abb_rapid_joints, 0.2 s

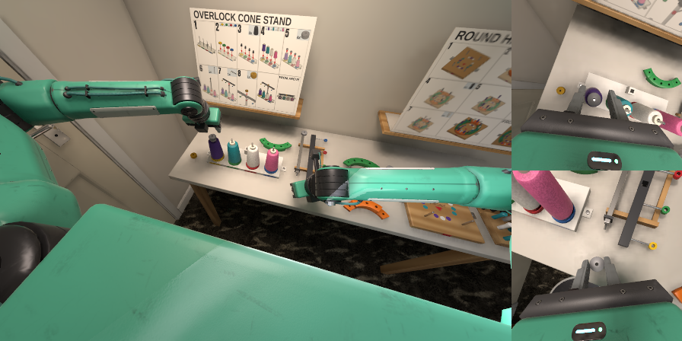R joints 82 34 -105 130 -135 70 76, 462 -48 53, 40 23 -89, 49 -87 -1, 28. L joints 99 64 -103 124 63 -75 -105, 562 313 162, 46 8 -89, 18 -98 0, 42. Torso joints 567. Base. Camera 124 20 588, 56 16 -81, 27 -96 0
T_ROB_R: MoveAbsJ [81.6,34.3,-105.0,129.7,-135.5,70.4,76.1], vmax, fine, tool0;
T_ROB_R: g_MoveTo 27.8;
T_ROB_L: MoveAbsJ [98.7,64.1,-103.4,124.2,62.9,-74.8,-105.0], vmax, fine, tool0;
T_ROB_L: g_MoveTo 42.5;
Set_torso [567.1];
Set_base [0.0,0.0,0.0];

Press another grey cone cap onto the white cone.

T_ROB_R: MoveAbsJ [85.3,28.5,-101.6,127.3,-129.1,74.6,79.8], vmax, fine, tool0;
T_ROB_R: g_MoveTo 0.0;
T_ROB_L: MoveAbsJ [99.9,61.9,-102.4,118.3,65.9,-74.2,-109.2], vmax, fine, tool0;
Set_base [0.0,-0.1,0.0];
